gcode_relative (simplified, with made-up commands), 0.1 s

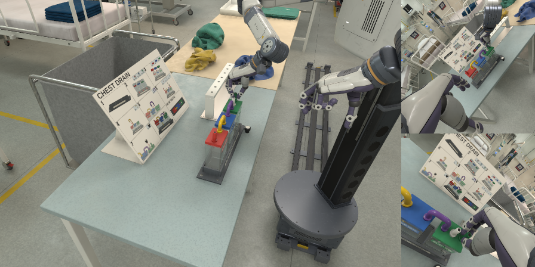R 518 -87 180, 2 -4 -100, 79 -61 4, 4, tips 15 37 124, 24 53 125, 6 58 125, -9 40 59, -20 37 56. L 472 326 358, 0 0 -100, -56 83 0, 81, tips 15 2 125, 24 -95 125, 6 -95 126, -10 -40 66, -21 -38 59. Camera 902 741 724, -22 -74 -63, -96 28 0

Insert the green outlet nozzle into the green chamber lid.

T1 G91 G1 X0.0 Y0.0 Z0.0 A0.0 B0.0 C0.0 S0.0
T2 G91 G1 X0.0 Y0.0 Z0.0 A0.0 B0.0 C0.0 S81.2
